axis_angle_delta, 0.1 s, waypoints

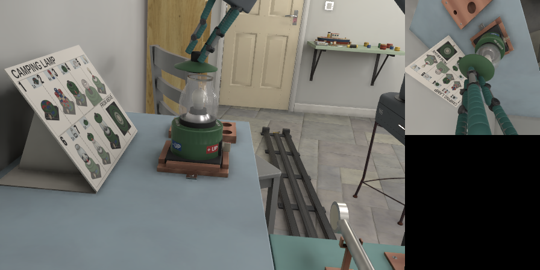R 645 39 272, 48 3 -88, -87 -11 -48, 29. Camera 590 985 406, 3 -94 -34, -100 -6 7

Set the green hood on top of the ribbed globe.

position: -1.1 1.9 -0.1; rotation: 0.01 1.00 -0.08 0.3; gripper: 2.4
